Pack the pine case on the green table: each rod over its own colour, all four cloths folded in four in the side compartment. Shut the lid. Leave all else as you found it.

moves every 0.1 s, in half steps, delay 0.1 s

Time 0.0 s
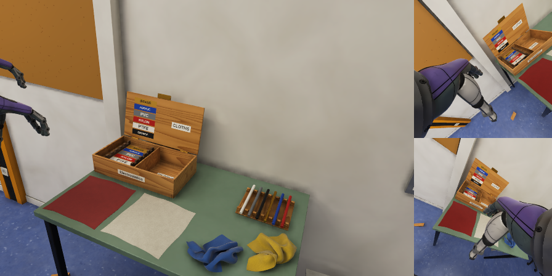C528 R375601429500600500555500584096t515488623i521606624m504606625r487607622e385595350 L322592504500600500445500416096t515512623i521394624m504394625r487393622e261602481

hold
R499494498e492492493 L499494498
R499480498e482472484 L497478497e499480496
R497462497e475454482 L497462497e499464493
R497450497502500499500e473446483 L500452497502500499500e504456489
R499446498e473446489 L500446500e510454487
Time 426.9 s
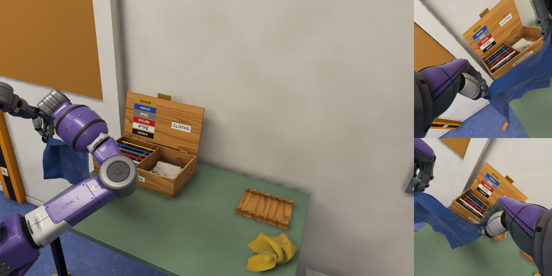C528 R402627471502600507532493594000t515541625i521551626m504547625r488547621e449614406 L358632490504600506453507412000t515460625i521447625m504449627r488453622e273610467

R504514486 L495514491
R506514488 L497514493
R505510491 L496512495
R505508493499500498500 L495508497
R502504496 L496504498
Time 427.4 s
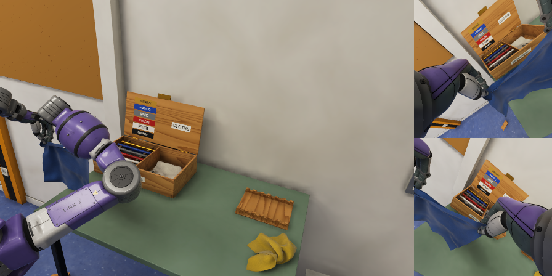C528 R403630468502600507532493594000t515541625i521551626m504547625r488547621e451616404 L357635488504600506452507412000t515460625i521446625m504450627r488453622e271611467

hold
hold
hold
hold
hold
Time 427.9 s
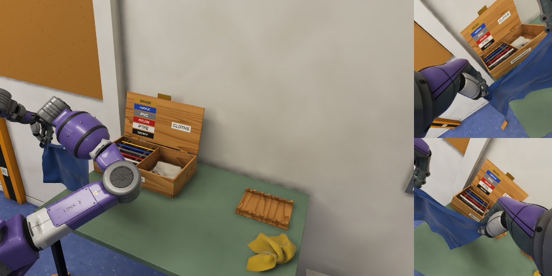C528 R403631468502600507532493595000t515541625i521551626m504547625r488547621e452616403 L357636488504600506452507412000t516459625i522446625m504450627r488453622e271611467

hold
hold
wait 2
R501492504 L501494504
R501484507500502500500 L503488507
R499474511e490472500 L505482509500502500500
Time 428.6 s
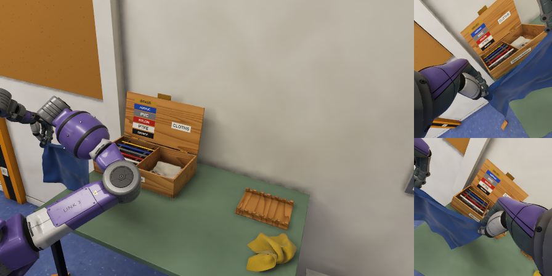C528 R403630468502600507532493595000t515541625i521551626m504547625r488547621e451616404 L357635488504600506452507412000t516459625i522446625m504450627r488453622e271611467

R498468517502502499500e487462497 L506476513
R497464518502504499500e484466503 L508472514
R497464518503504500500e480474511 L508472514m500505497
R497464518503504500500e480476511 L508470514t500495498i499501499m500499498r499495501
R498464520502504499500 L508470514501498502500t500507499i500492500m500489500r499487501
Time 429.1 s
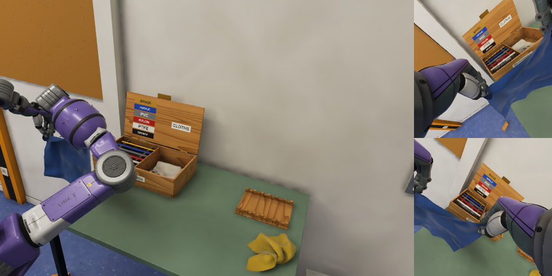C528 R403622472503600507535492593000t515541625i521551626m504547625r488547621e447609405 L359629492503600506452507413000t516459625i521446625m504450626r488453622e274609468

R498466520502506499500 L508468514500496500500t500515500i500486500m500486500r499479500
R499468518504506499500 L510466515500496500500t500517500i500486500m500483500r500484499
R498472514504506499500 L509472511r501490499
R500480510502504499500 L506482508500498500500m500495499r501496500
R498490507 L503490503
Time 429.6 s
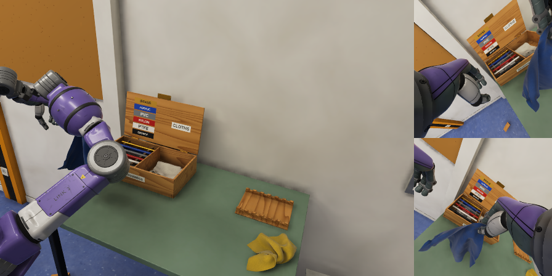C528 R402613477504599509539490591000t515541625i521551626m504547625r488547621e442603408 L361621495503600506454506412028t515474624i521432625m504432626r487432622e279605468

hold
R500500500 L500500500
hold
hold
hold
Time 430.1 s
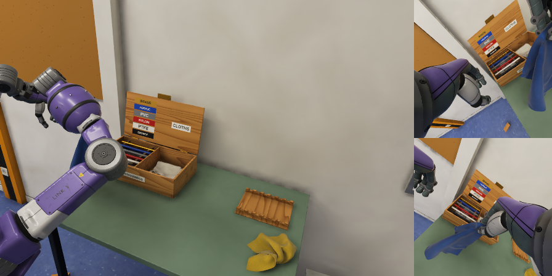C528 R402612478504599509540490591000t515541625i521551626m504547625r488547621e441603408 L362620496503600506454506411030t515476624i521431625m504431625r488431622e280604468

hold
hold
hold
hold
hold
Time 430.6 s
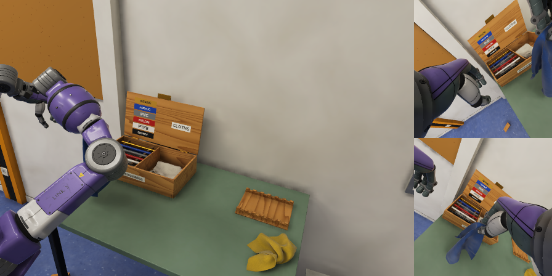C528 R402612478504599509540490591000t515541625i521551626m504547625r488547621e441603408 L362620496503600506454506411030t515476624i521431625m504431625r488431622e280604468

hold
R500498503500502500500 L494502502498496494500t500502500i500498500m500498500r500497500
R501496504500504500500 L489502506494494487500
R499496506500506500500 L480504511491490479500e463518496
R499496508502508499500 L476506512488488476500e455520492
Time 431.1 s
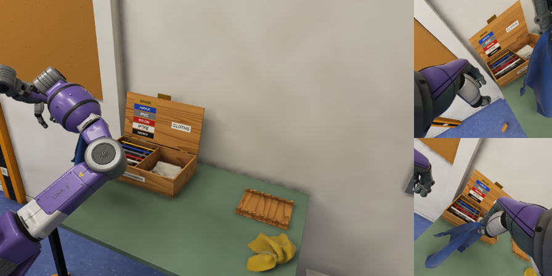C528 R402612479504599509541490591000t515541625i521551626m504547625r488547621e441602409 L361620496507600504457507410033t515477624i521429625m504430625r488429622e278606468

R500494510502508499500 L475506510487488472500
R500494510502508499500 L476508509487488472500
R500494510502508499500 L476510509487488472500
R500494510502508499500 L476514509487488472500
R500496510502508499500 L478520508489488470500
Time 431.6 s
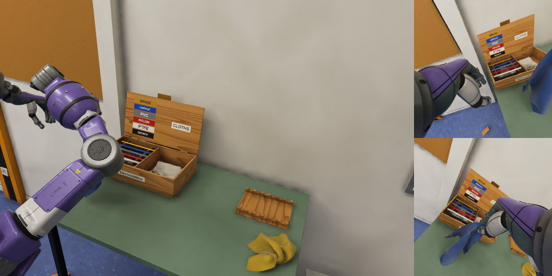C528 R402610481506599510548488587000t515541625i521551626m504547625r488547621e438601410 L356622499532595495469506405034t515478624i521429625m504429625r488428622e266613465

R502498509502508499500 L483524504491488469500
R503498507502506499500 L487528500493488469500
R502498506500508500500 L489534499493486469500
R501500507500508500500 L489538499493486469500
R500500510502508499500 L489538499493488469500
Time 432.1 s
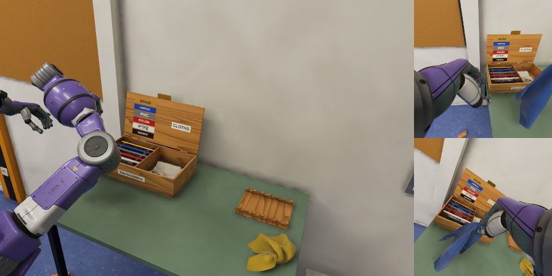C528 R403609483507599510554487583000t515541625i521551626m504547625r488547621e436600412 L352628499558581493482505402034t515478624i521429625m504429625r488428622e253624460

R502500509502508499500 L490538498493488469500
R502500509500508500500 L492540496493486469500
R502500509500508500500 L492540496495486471500
R503500507502508499500 L490538498495488471500
R502500506502506499500 L493530498496490475500
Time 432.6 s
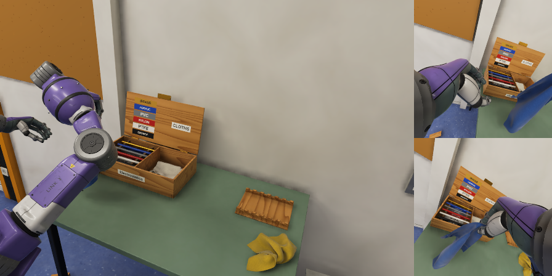C528 R403609486508599510560487579000t515541625i521551626m504547625r488547621e433599414 L350638499579561498495503400034t515478624i521429625m504429625r488428622e243632452

R501500504 L495520497496494483500
R500500503500502500500 L497512497498496491500
hold
hold
hold
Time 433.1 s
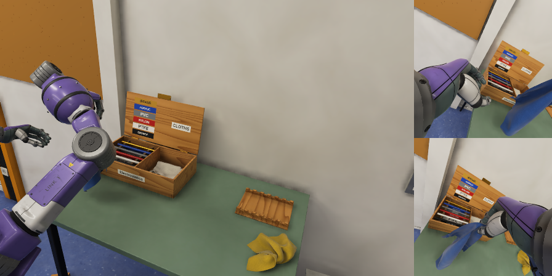C528 R404609487509599511562486577000t515541625i521551626m504547625r488547621e432599414 L349642498587550501501500400034t515478624i521429625m504429625r488428622e239635448

hold
hold
hold
hold
hold
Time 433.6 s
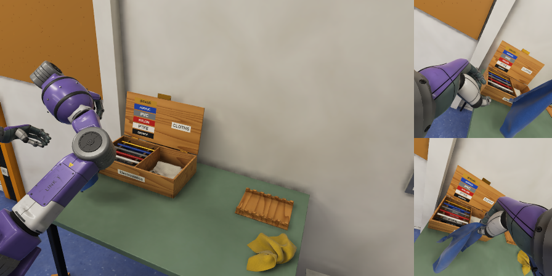C528 R404609487509599511562486577000t515541625i521551626m504547625r488547621e432599414 L349642498587550501501500400034t515478624i521429625m504429625r488428622e239635448

hold
hold
hold
hold
hold
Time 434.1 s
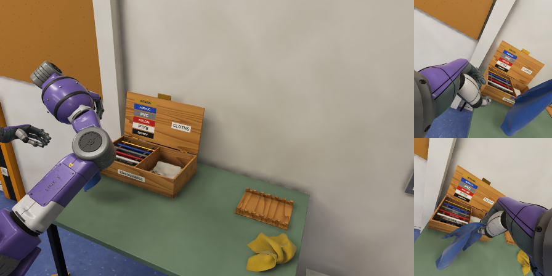C528 R404609487509599511562486577000t515541625i521551626m504547625r488547621e432599414 L349642498587550501501500400034t515478624i521429625m504429625r488428622e239635448

hold
hold
hold
hold
hold
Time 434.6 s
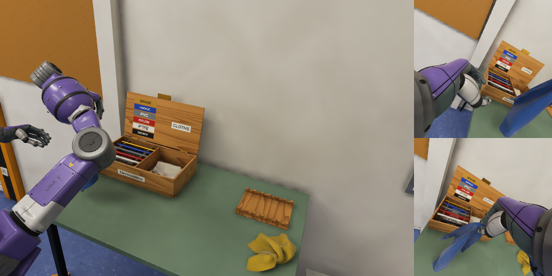C528 R404609487509599511562486577000t515541625i521551626m504547625r488547621e432599414 L349642498587550501501500400034t515478624i521429625m504429625r488428622e239635448

hold
hold
hold
hold
hold
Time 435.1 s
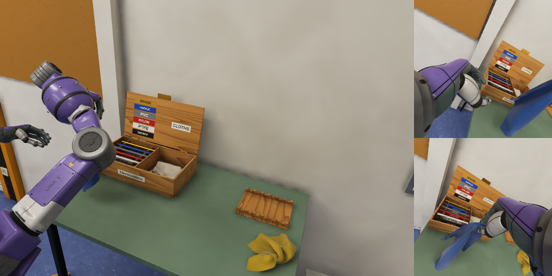C528 R404609487509599511562486577000t515541625i521551626m504547625r488547621e432599414 L349642498587550501501500400034t515478624i521429625m504429625r488428622e239635448

hold
hold
hold
hold
hold
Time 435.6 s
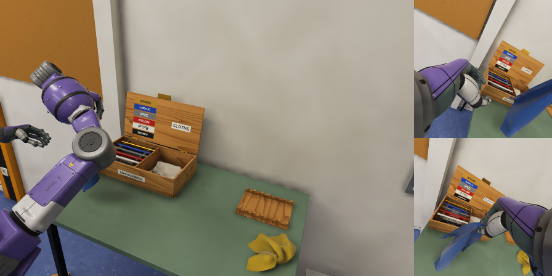C528 R404609487509599511562486577000t515541625i521551626m504547625r488547621e432599414 L349642498587550501501500400034t515478624i521429625m504429625r488428622e239635448

hold
hold
hold
hold
hold
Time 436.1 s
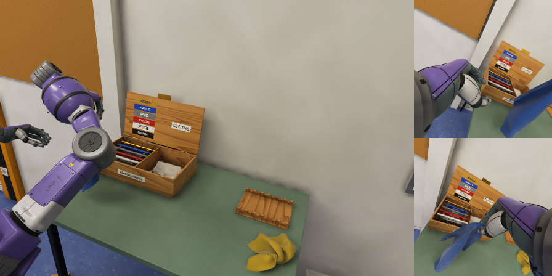C528 R404609487509599511562486577000t515541625i521551626m504547625r488547621e432599414 L349642498587550501501500400034t515478624i521429625m504429625r488428622e239635448

hold
hold
hold
hold
L503502500r500501500
L513504497504498499500t500496500i500504500m500504500r500504500
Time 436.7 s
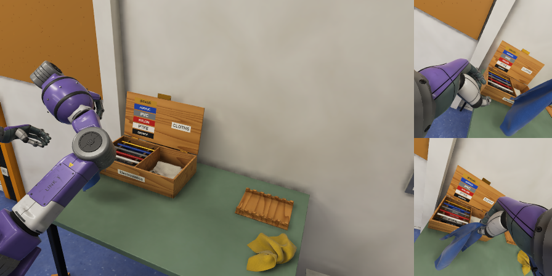C528 R404609487509599511562486577000t515541625i521551626m504547625r488547621e432599414 L349642498587550501501500400034t515478624i521429625m504429625r488428622e239635448

L527508496509492495500
L545514492514488492500t500499500i500499500m500499500e529508533
L557518488518484491500t500495500i500502500m500501500e542514546
L564518487521482491500t500501500i500499500m500500501e562524558
L565518489521482488500t500497500i500503500m500502500e572536560
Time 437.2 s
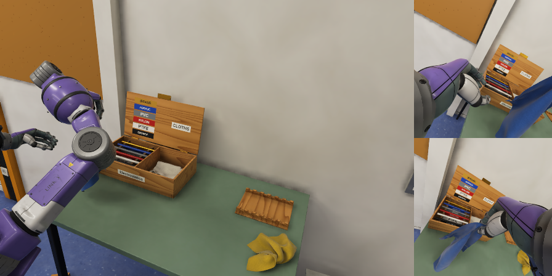C528 R404609487509599511562486577000t515541625i521551626m504547625r488547621e432598414 L358645497588545513509510401029t515475624i521430625m504431625r488432622e245637455

L565518489521482488500t499501500i500501500
L564516487521482488500t500497500
L565516489520484489500t500501500
L563518493518486491500t500497500i500501500m500501500e596544533
L552516497512490493500t500501500i500500501m500500501e574530522
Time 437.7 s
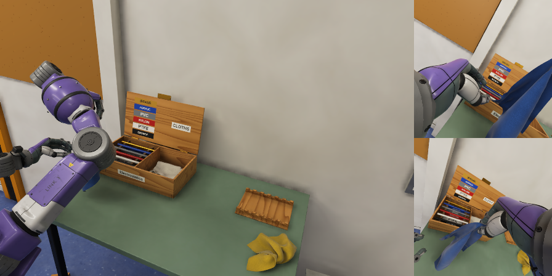C528 R404609487509599511562486577000t515541625i521551626m504547625r488547621e432599414 L376649495588532534527526407025t515472624i521433625m504433625r488432622e267649469

L540512501506494495500
L531510506
R500500500 L528510509i500500499m500500499
L527510511
L527508511
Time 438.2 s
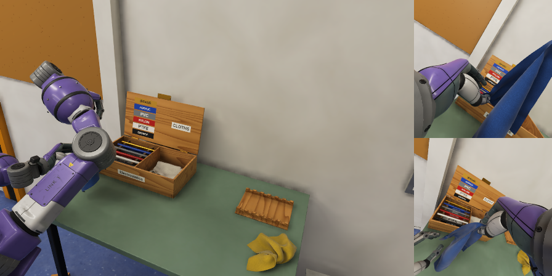C528 R404609487509599511562486577000t515541625i521551626m504547625r488547621e432599414 L386652496588526541532531411025t515473624i521433626m504433626r488432622e281654473

L527506511
L526508510e527500504
L522506508
L515504506
L507502502
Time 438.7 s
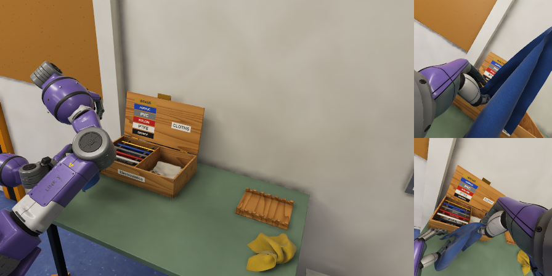C528 R404610487509599511562486577000t515541625i521551626m504547625r488547621e432599414 L394654499588526541532531411026t515473624i521433625m504433625r488432622e288656474

hold
L500500500
hold
hold
hold
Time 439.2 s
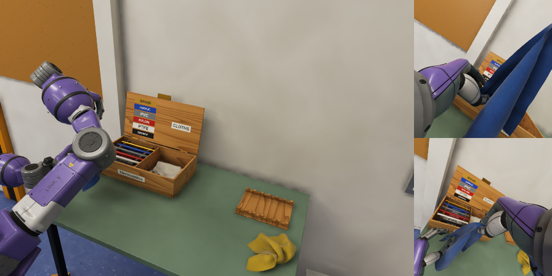C528 R404610487509599511562486577000t515541625i521551626m504547625r488547621e432599414 L395655499588526541532531410026t515473624i521433625m504433625r488432622e289656474

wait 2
Lr500502500
Lt500496500i500503500m500504500r500506500
hold
Li500504500m500504500r500506500
Lt500497500i500504500m500504500r500506500
Lm500504500r500506500
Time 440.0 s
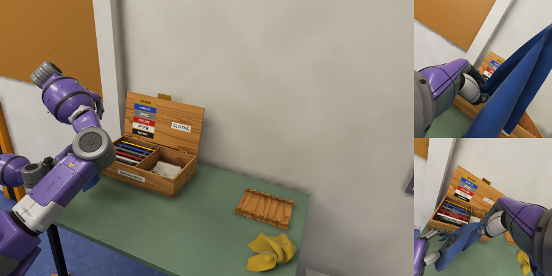C528 R404610487509599511562486577000t515541625i521551626m504547625r488547621e432599414 L395655499588526541532531410018t515470624i521436625m504437625r488439622e289656474

Lt500497500i500504500m500504500r500506500
Lt500497500i500504500m500504500r500506499
Lt500497500i500504500m500504500r500506499
Lt500497500i500504500m500504500r500506500
Lt500497500i500504500m500504500
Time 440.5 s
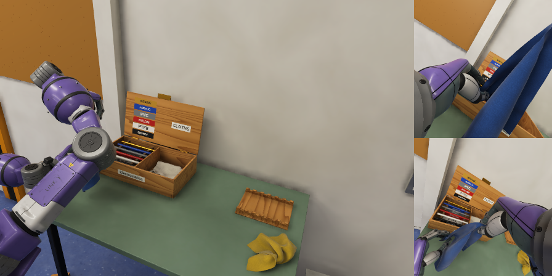C528 R404610487509599511562486577000t515541625i521551626m504547625r488547621e432599414 L395655499588526541532531410008t515465624i521442625m504443625r488448621e289656474

Lt499497500i500504500m500504500r500504500
Lt499496500i500504500m500505500
Li500504500m500505500
Lt500496500i500505500m500505500
Lt500495500i500505499m500505500
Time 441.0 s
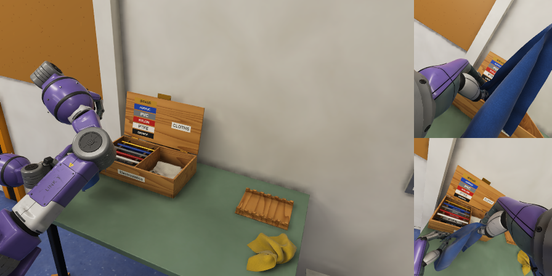C528 R404610487509599511562486577000t515541625i521551626m504547625r488547621e432599414 L395655499588526541532531410000t515462625i521447626m504449626r488453622e289656474

Lt500494500i500506499
Lt500495499i500504499m500502499
Lt501490497i499506498m500504498
Lt502485495i499509497m501506497
Lt502484495i499509497
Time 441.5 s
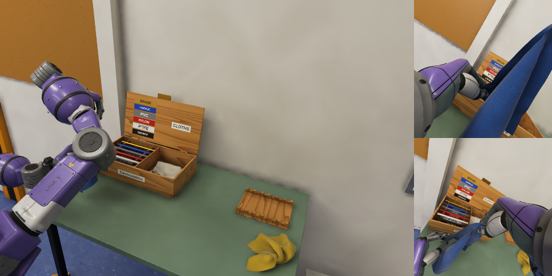C528 R404610487509599511562486577000t515541625i521551626m504547625r488547621e432599414 L395655499588526541532531410000t514463626i521449626m504450627r488453621e289656474

Li499509497
hold
hold
hold
hold
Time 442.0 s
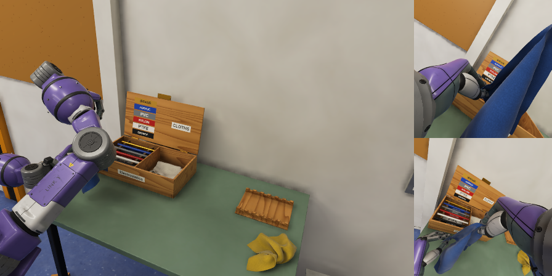C528 R404610487509599511562486577000t515541625i521551626m504547625r488547621e432599414 L395655499588526541532531410000t515463626i522451625m505450627r488453621e289656474

hold
R500502497500498500500 L494496499499500506500
R502504493500496500500 L487492497496502511500
R501506489500492503500 L479488496491506518500
R500510484500490503500 L475484494488508523500
R502512483498490501500 L473482496489510524500
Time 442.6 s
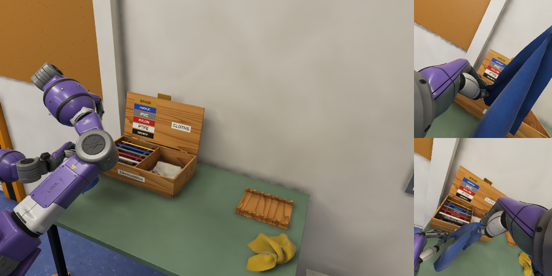C528 R404611485507599511559487580000t515541625i521551626m504547625r488547621e434600413 L391653498586536537527529408000t515463626i522451625m505450627r488453621e286652474

R500512484498490501500 L472482494489510527500e466446499
R502510486498492501500 L472482494489510527500e469446497
R502512486498492501500 L472482494490510526500e472452494
R502514486498492501500 L472478494493510526500
R500516487497492500500 L472478494493512526500
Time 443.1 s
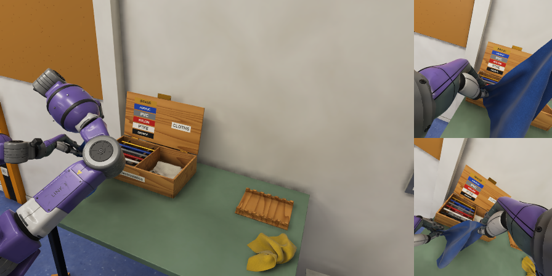C528 R404614481506599511552488584000t515541625i521551626m504547625r488547621e439602411 L383649496577559525512525404000t515463626i522451625m505450627r488453621e277640474

R500514487497494500500 L473478496493514526500
R498516488498494501500 L473478496496514527500
R498516488498494501500 L475478494496512527500
R500516487498494501500e513502487 L475480494494512525500
R500514487498496501500e513504487 L475480494494512525500
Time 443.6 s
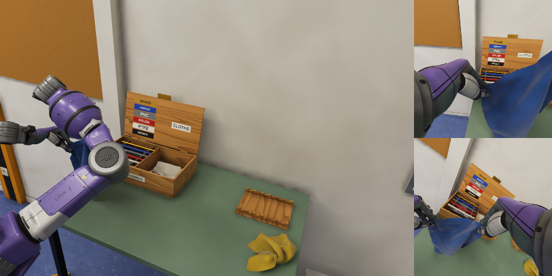C528 R404618478505599509547489588000t515541625i521551626m504547625r488547621e443605409 L376644494562577513495521402000t515463626i522450625m505450627r488453621e271630471

R500514487498496501500 L475478494497514525500
R500516487497494503500 L475478492499514527500
R498516488498492501500 L477478490499514527500
R497516487498494501500 L477480490500514526500e499470493
R497516487498494501500 L478480492503514526500e502468493
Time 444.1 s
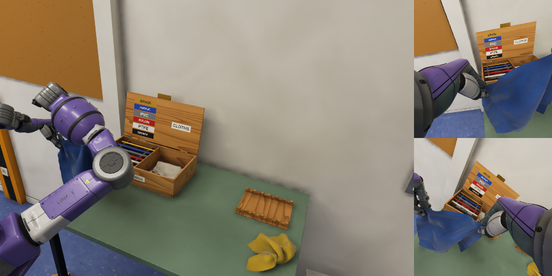C528 R404622474503600508542491590000t515541625i521551626m504547625r488547621e446608406 L369639492543590505478516404000t515463626i522450625m505450627r488453621e269622470

R496516485497492500500 L478480492503512526500
R499516486497492500500 L480480491503512526500
R499516486498494501500 L478480489503514526500
R496516485500494500500 L478480489504514525500
R496516485500494500500 L478480489506514526500
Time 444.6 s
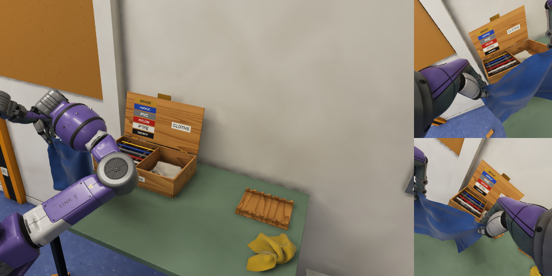C528 R403627470502600507537493593000t515541625i521551626m504547625r488547621e449610404 L362634489521598504463512408000t515462626i522450625m505450627r488453621e270615468

R497514487498494501500 L480482491506512526500
R497512490498494501500 L485486491503510520500
R498508494 L488490494501508514500
R499504496500498500500
L497498500
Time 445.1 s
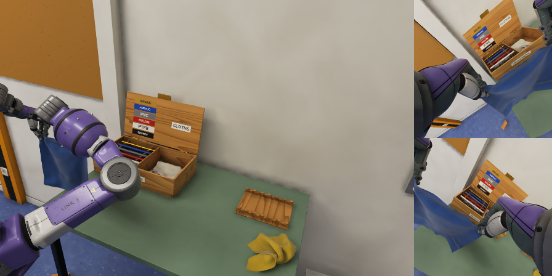C528 R402630467502600507532493594000t515541625i521551626m504547625r488547621e451613402 L357630487504600506452507412000t515462626i522450625m505450627r488453621e272610467

hold
hold
hold
hold
hold
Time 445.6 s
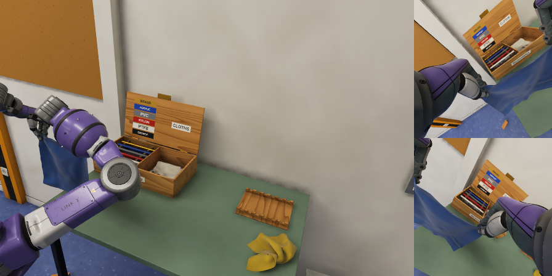C528 R402630467502600507532493594000t515541625i521551626m504547625r488547621e451613402 L356630487503600506452507412000t515462626i522450625m505450627r488453621e272610467

hold
hold
hold
hold
hold
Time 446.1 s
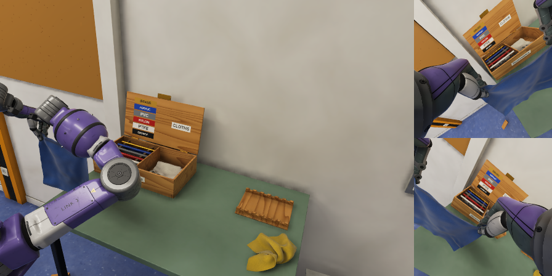C528 R402630467502600507532493594000t515541625i521551626m504547625r488547621e451613402 L356630487504600506452507412000t515462626i522450625m505450627r488453621e272610467

hold
hold
hold
hold
hold
